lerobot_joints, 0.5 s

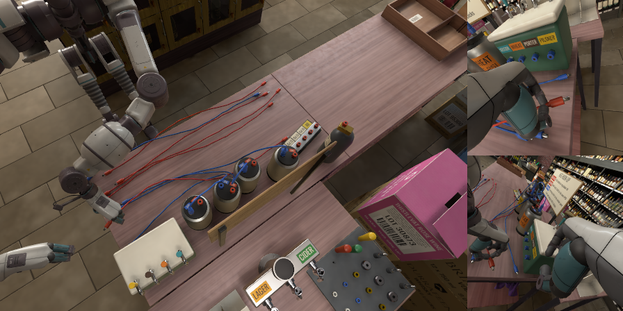R joints 125 49 -97 50 142 -71 -73, 909 -416 263, 10 22 -97, 40 88 24, 10, tips 24 36 133, 26 80 135, 8 54 93. L joints 106 -7 -90 67 39 -89 110, 817 -278 55, 8 -12 -99, -86 -51 -1, 0, tips 25 -47 133, 28 -65 135, 8 -54 80. Torso joints 414. Base. Camera 1241 -34 1184, -30 27 -91, 58 81 4
{"right_j1.pos": 124.7, "right_j2.pos": 48.8, "right_j3.pos": -96.7, "right_j4.pos": 50.2, "right_j5.pos": 142.2, "right_j6.pos": -70.7, "right_j7.pos": -72.7, "right_grip.pos": 9, "right_thumb_x.pos": 24.1, "right_thumb_y.pos": 36.4, "right_thumb_z.pos": 133.3, "right_index_x.pos": 26.0, "right_index_y.pos": 80.1, "right_index_z.pos": 135.1, "right_middle_x.pos": 8.2, "right_middle_y.pos": 54.3, "right_middle_z.pos": 92.5, "left_j1.pos": 106.0, "left_j2.pos": -6.5, "left_j3.pos": -90.4, "left_j4.pos": 67.3, "left_j5.pos": 39.4, "left_j6.pos": -89.5, "left_j7.pos": 109.5, "left_grip.pos": 0, "left_thumb_x.pos": 24.5, "left_thumb_y.pos": -46.6, "left_thumb_z.pos": 133.1, "left_index_x.pos": 27.9, "left_index_y.pos": -65.1, "left_index_z.pos": 135.2, "left_middle_x.pos": 8.5, "left_middle_y.pos": -54.3, "left_middle_z.pos": 79.9, "t1.pos": 414.2, "forward.pos": 0.0, "left.pos": 0.0, "turn_left.pos": 0.0}

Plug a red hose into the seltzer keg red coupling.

{"right_j1.pos": 124.8, "right_j2.pos": 48.9, "right_j3.pos": -96.7, "right_j4.pos": 50.3, "right_j5.pos": 142.1, "right_j6.pos": -70.7, "right_j7.pos": -72.6, "right_grip.pos": 9, "right_thumb_x.pos": 24.1, "right_thumb_y.pos": 36.5, "right_thumb_z.pos": 133.3, "right_index_x.pos": 26.2, "right_index_y.pos": 80.6, "right_index_z.pos": 134.9, "right_middle_x.pos": 8.2, "right_middle_y.pos": 54.4, "right_middle_z.pos": 92.7, "left_j1.pos": 106.9, "left_j2.pos": -6.1, "left_j3.pos": -89.8, "left_j4.pos": 68.3, "left_j5.pos": 40.1, "left_j6.pos": -90.6, "left_j7.pos": 109.2, "left_grip.pos": 0, "left_thumb_x.pos": 25.3, "left_thumb_y.pos": -55.9, "left_thumb_z.pos": 128.3, "left_index_x.pos": 29.7, "left_index_y.pos": -56.2, "left_index_z.pos": 130.3, "left_middle_x.pos": 8.5, "left_middle_y.pos": -55.8, "left_middle_z.pos": 78.6, "t1.pos": 413.4, "forward.pos": 0.0, "left.pos": 0.2, "turn_left.pos": 0.0}
